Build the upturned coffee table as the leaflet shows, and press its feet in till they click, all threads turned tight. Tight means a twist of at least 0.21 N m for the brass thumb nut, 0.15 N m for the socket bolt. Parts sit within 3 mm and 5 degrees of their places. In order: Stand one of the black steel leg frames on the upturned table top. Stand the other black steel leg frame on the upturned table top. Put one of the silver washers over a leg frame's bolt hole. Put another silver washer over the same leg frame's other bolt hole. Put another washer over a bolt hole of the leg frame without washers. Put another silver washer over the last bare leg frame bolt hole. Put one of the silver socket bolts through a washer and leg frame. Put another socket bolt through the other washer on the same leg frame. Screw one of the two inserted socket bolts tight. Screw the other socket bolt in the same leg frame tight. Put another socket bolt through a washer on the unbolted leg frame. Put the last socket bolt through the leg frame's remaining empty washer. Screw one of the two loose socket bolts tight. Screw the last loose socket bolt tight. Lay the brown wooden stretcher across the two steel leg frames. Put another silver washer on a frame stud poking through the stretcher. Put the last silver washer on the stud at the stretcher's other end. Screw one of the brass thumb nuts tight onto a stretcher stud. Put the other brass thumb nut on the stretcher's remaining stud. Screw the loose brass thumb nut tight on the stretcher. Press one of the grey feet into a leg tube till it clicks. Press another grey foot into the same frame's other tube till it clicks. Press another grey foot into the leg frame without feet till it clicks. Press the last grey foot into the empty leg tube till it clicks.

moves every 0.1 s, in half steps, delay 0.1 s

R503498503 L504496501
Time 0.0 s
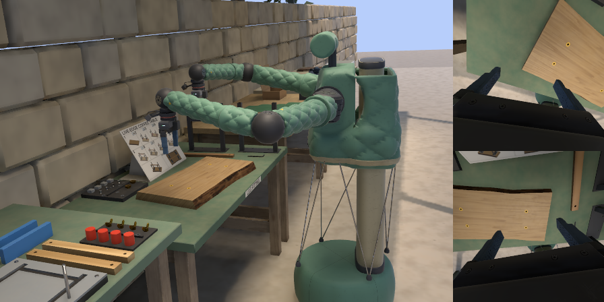C515 R460604847500600500525500597110e530562952 L433615721500600500525500597110e534578645

R503494503 L503494500
R503486500e493498490 L501486501e489492506
R503476500e493486490 L501476501e487480507
R504468501e491476492 L503466503e487470507
R503460503e491470492 L504460501e487464507
R503452503e491462492 L504452501e489456509
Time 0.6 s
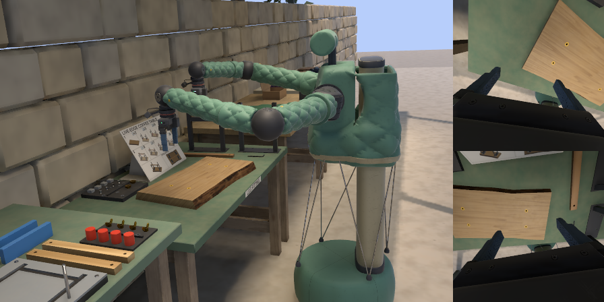C515 R460599847500600500525500597110e530556952 L433610721500600500525500597110e534572645

R503446500e493458490 L501444501e489454509
R503444500e491460489 L501442501e486458509
R501446501e491460489 L501444501e486458509
R503452503e493462490 L503452503e489456506
R503452503e493464490 L503452503e489458509
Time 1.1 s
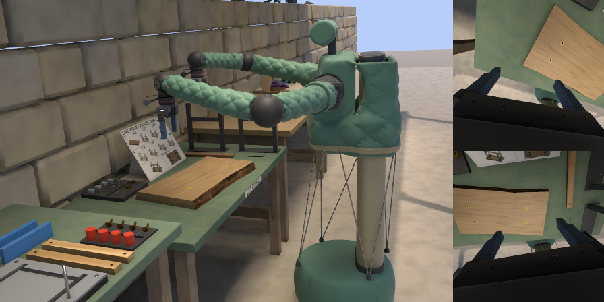C515 R459586847500600500525500597110e531544952 L433597720500600500525500597110e533560645

R504460501e493472490 L504458501e487466507
R503466500e490474490 L503462500e487468507
R503462500e490468490 L501460501e487462507
R503454503e491462492 L503454503e487456507
R503450503e493460490 L504450501e489454509
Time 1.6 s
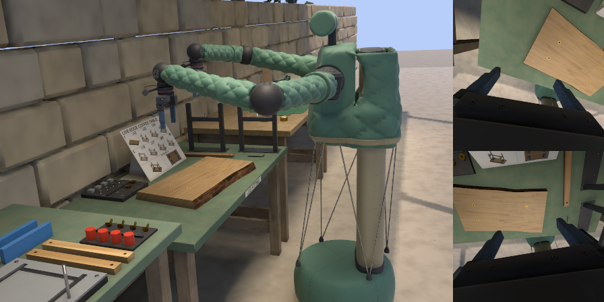C515 R459575847500600500525500597110e531533952 L433587720500600500525500597110e533550645

R504456501e493468490 L504456501e489462509
R504462501e491474489 L501462501e486470509
R504464501e490476490 L501464501e486470509
R501460501e490468490 L501456501e487462507
R501456501e490462490 L504452501e487456507
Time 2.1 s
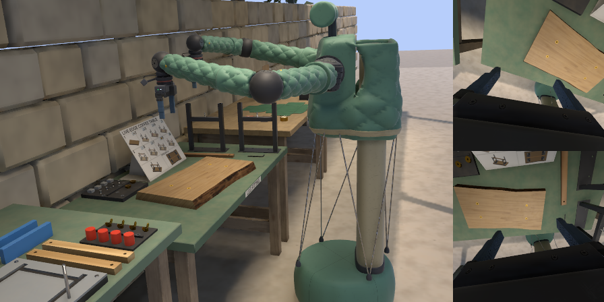C515 R459565847500600500525500597110e531523952 L433576720500600500525500597110e533539645

R504452501e491462489 L506452503e489456509
R504454501e491466489 L504454501e486460509
R504454501e491466489 L503454503e486462509
R503458503e490468490 L501458501e486462509
R503458503e490466490 L503456503e486460509
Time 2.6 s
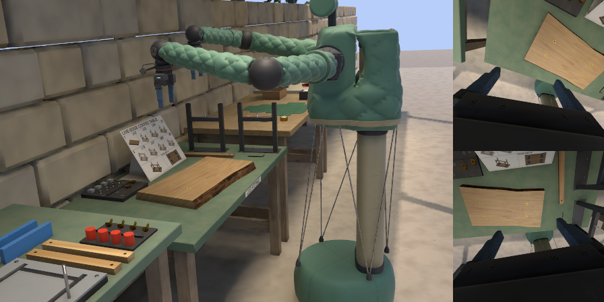C515 R460553847500600500525500597110e531512952 L433565721500600500525500597110e534528645

R503454503e491462489 L504452501e486456509
R504454501e491464489 L504454501e486458509
R504460501e490470490 L504460501e486462509
R504470501e490474490 L503468503e487462507
R501478501e490482490 L501478501e486474512
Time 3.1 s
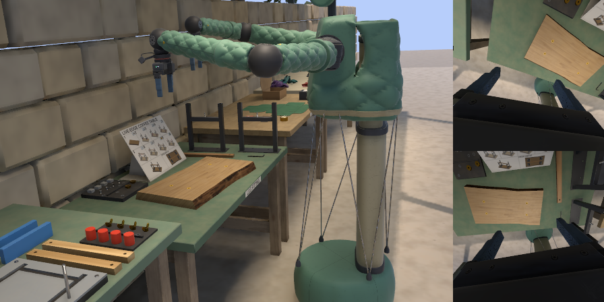C515 R460543848500600500525500597110e531501952 L434555720500600500525500597110e534517644

L501488501e485492510
Le485502510
hold
R504494501 L504494501
hold
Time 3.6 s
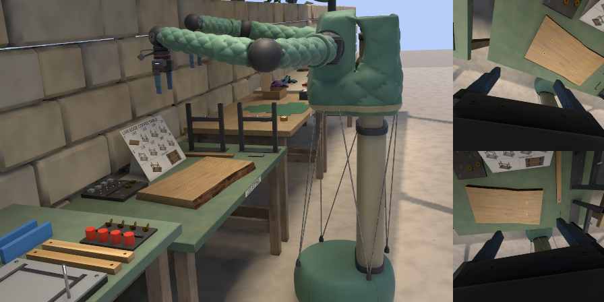C515 R459542847500600500525500597110e530500952 L433553720500600500525500597110e534516644

R506494503 L506494503500500500460
R512490517499502501500 L512494517500500500460
R521486534499506501500 L522494535500500500460
R534484560500512500500 L537500563499500501460
R547486584500516500500 L548508585499500501475
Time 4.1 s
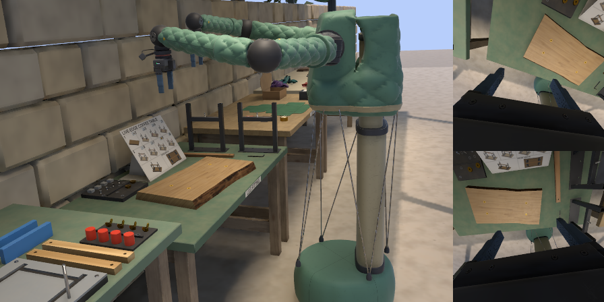C515 R462540852500600500528500596110e535500958 L436553725500600500525500597074e532516645

R554490596500518500500 L556512595500502500500e467500523
R557492599500520500500 L559516598e464498526
R556494595499522499500 L556516595e462500528
R554496594499522499500 L554520594e457504533
R553496595501522499500 L554520594e454502536
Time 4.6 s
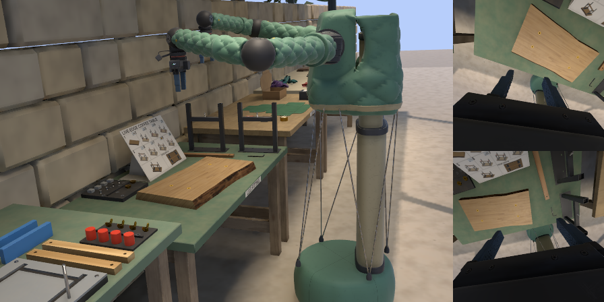C515 R475539877500600499545501589110e555501978 L450558750500600499526501597060e525516650

R554494596501524499500 L556520595e450502541
R556494595500526500500 L554520594e447500546
R560494596500528500500 L556520595e443498554
R560496596500530500500 L556520595
R560492596500534500500e586508543 L556518598
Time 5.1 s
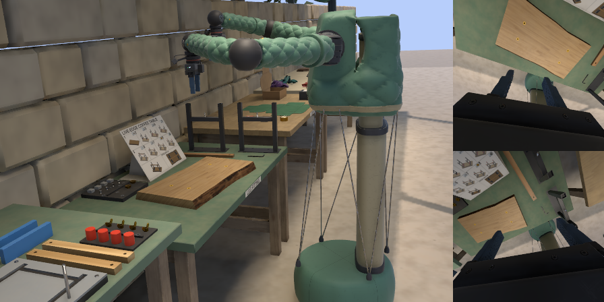C515 R489538902500600500565501576110e579504994 L464564775500600499526501597060e513515661

R559494595500532500500e586506538 L554522596500502500500
R556494595501528499500 L556522595
R553496595501522499500 L554522594
R553496598500518500500 L554522594e439506578
R553498595500514500500 L553522592e442504580
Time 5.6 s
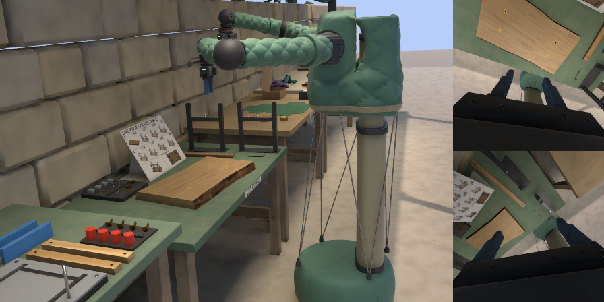C515 R504537928500600500582500557110e605507999 L478571801500600499527501596060e498516679

R554498596500512500500 L554522594e441508593
R552500597500512500500 L554522594501502499500e444514596
R550498595501512501500 L551522594e447514602
R550502592503510500500 L549524591e451516606
R550502592501508499500 L549522591501502501500e456514607
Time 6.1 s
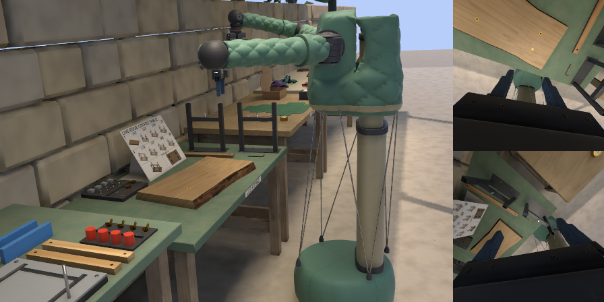C515 R517538954499600500588501548110e630512999 L491577826500600499527501596060e484518703

R549504594501508499500 L549520594e458516610
R549504591500510500500 L549518594e464516615
R540504571 L549516594
R531512552501504499500 L551520594500502500500
R515504525503502500500 L549514594
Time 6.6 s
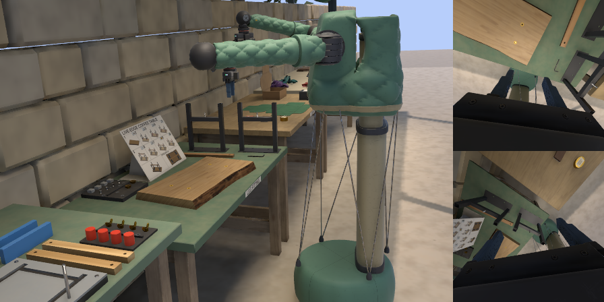C515 R529541978499600499591501542110e648517999 L504584852500600499528501596060e475521733

L547518592503502500500e485516616
L550518592e491516616
L551518594e497520622
L551518594500502500500e501518620
L553518595
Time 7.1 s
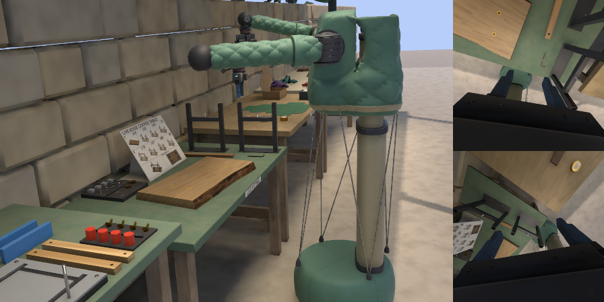C515 R529541980500600500591500541110e649516999 L516589878500600500530500596060e473524763

L553518595
R500494497 L552514597
L550518592503502500500
L550520589e528518610
L550522589
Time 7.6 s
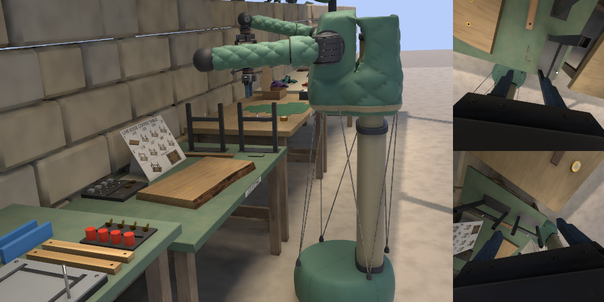C515 R529542980500600500591500541110e649517999 L529594904500600499531501595060e478529792

L550522592501502501500
L541522576
L531518552
L518512525
L506502506
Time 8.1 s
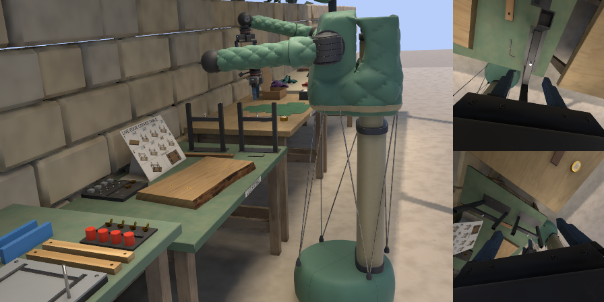C515 R530542980500600500591500541110e648517999 L540601924500600499532501595060e485533811

hold
hold
hold
hold
R504496498
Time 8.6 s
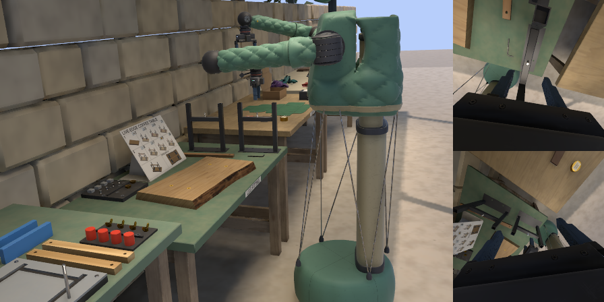C515 R529541980500600500591500541110e648517999 L539601924500600500532500595060e485533811

R504494496 L504496496
L504494496
hold
hold
R503496497
